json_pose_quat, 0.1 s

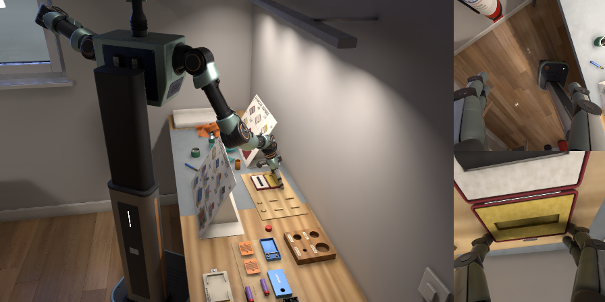R 376 -526 24, 19 -28 -94, 87 49 3, 117, tips 0 -69 146, 12 67 147, -12 64 147. L 366 377 373, 0 0 -100, 0 -100 0, 126, tips 0 75 145, 12 -74 147, -12 -74 147. Base. Camera -1196 -839 1061, 82 31 -49, 36 -93 1
{"right": {"position": [0.376, -0.526, 0.024], "rotation": [0.155, 0.502, 0.848, -0.076], "gripper": 0.117, "thumb": [0.000, -0.069, 0.146], "index": [0.012, 0.067, 0.147], "middle": [-0.012, 0.064, 0.147]}, "left": {"position": [0.366, 0.377, 0.373], "rotation": [0.000, 1.000, 0.000, -0.001], "gripper": 0.126, "thumb": [0.000, 0.075, 0.145], "index": [0.012, -0.074, 0.147], "middle": [-0.012, -0.074, 0.147]}, "base": [0.000, 0.000, 0.000]}

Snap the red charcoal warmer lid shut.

{"right": {"position": [0.376, -0.526, 0.030], "gripper": 0.100, "thumb": [0.000, -0.065, 0.147], "index": [0.012, 0.062, 0.148], "middle": [-0.012, 0.061, 0.147]}}
